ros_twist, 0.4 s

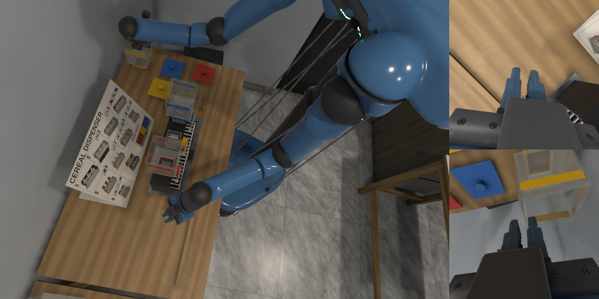R 579 -358 197, -14 -48 -87, 96 -28 0, 14. L 468 384 143, 46 20 -87, 40 -92 0, 14. Base. Camera 450 506 1179, -19 -35 -92, -98 6 18

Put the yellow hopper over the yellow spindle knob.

right_twist: {linear: {x: -0.002, y: -0.005, z: -0.012}, angular: {x: 0.00, y: 0.00, z: 0.00}}
right_gripper: {position: 0.014}
left_twist: {linear: {x: 0.000, y: 0.000, z: 0.000}, angular: {x: 0.00, y: 0.00, z: 0.00}}
left_gripper: {position: 0.014}
cmd_vel: {linear: {x: 0.000, y: 0.000}, angular: {z: 0.000}}
